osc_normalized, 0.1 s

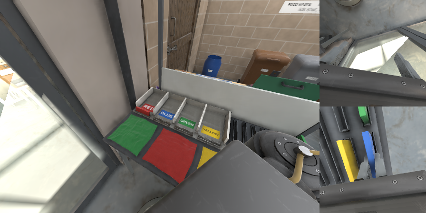R -140 -808 52, 15 -25 -96, -87 -50 0, 11. L 355 435 335, 0 0 -100, 0 100 0, 110. Base. Head -32 43. Camera 120 -45 642, 62 -38 -68, -52 -85 0

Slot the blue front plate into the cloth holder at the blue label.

[0.008, 0.004, 0.117, 0.000, 0.000, 0.000, 0.99, 0.000, 0.000, 0.000, 0.000, 0.000, 0.000, -1.00, 0.000, 0.000, 0.000, 0.000, 0.000]
